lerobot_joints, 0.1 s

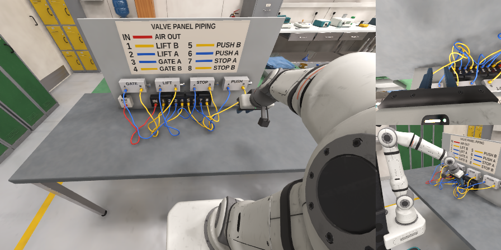R joints 25 -15 129 22 37 -38, 440 -121 223, 54 0 -84, 1 100 0, 29. Torso joints 405. Base. Head -3 46. Camera 4 145 597, 70 -4 -72, -6 -100 0
{"j1.pos": 24.8, "j2.pos": -14.7, "j3.pos": 129.4, "j4.pos": 21.7, "j5.pos": 37.0, "j6.pos": -38.2, "grip.pos": 26, "t1.pos": 404.6, "forward.pos": 0.0, "left.pos": 0.0, "turn_left.pos": 0.0, "pan.pos": -3.5, "tilt.pos": 45.8}

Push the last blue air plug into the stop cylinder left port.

{"j1.pos": 25.1, "j2.pos": -14.7, "j3.pos": 129.5, "j4.pos": 21.3, "j5.pos": 37.1, "j6.pos": -38.1, "grip.pos": 26, "t1.pos": 404.6, "forward.pos": 0.1, "left.pos": 0.0, "turn_left.pos": 0.0, "pan.pos": -3.5, "tilt.pos": 45.8}
